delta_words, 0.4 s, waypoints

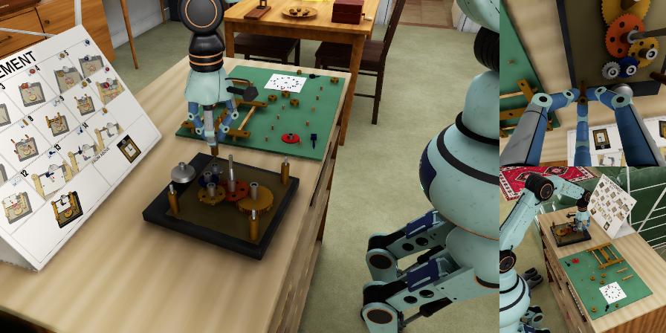R -78 405 625, 1 100 -1, -86 0 -50, 11, tips 0 -13 146, 12 7 146, -12 6 146. Base. Camera 500, -1 61 79, 100 1 0

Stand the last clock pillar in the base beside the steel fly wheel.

R down 26 tipaway 0 close 11t500507497i491495495m508496496 B500500500
